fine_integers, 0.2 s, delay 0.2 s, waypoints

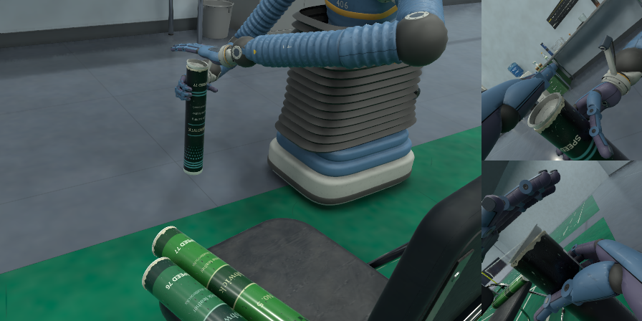R 691 -10 499, 17 98 0, 98 -17 1, 69, tips 14 0 144, 23 84 143, 6 83 143, -11 86 139. L 688 -20 535, 13 -47 -88, -28 83 -48, 32, tips 62 -120 83, 27 -161 111, 4 -172 118, -18 -162 112. Camera 1385 1251 1080, -49 -71 -50, -84 53 7
69074,-1009,49909,-13301,-11246,-13448,6892,1415,-37,14397,2331,8360,14291,555,8349,14342,-1057,8632,13855,68776,-2049,53523,-4731,29529,-7645,3168,6233,-11981,8341,2675,-16091,11086,417,-17206,11769,-1818,-16247,11243

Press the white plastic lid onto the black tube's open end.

69057,-959,49900,-13281,-11253,-13406,5184,1628,3280,14646,2121,5961,13789,555,7351,14131,-1054,8100,13768,68708,-2234,51679,-4944,29521,-7579,3208,6241,-11979,8338,2666,-16101,11055,420,-17218,11756,-1841,-16246,11281
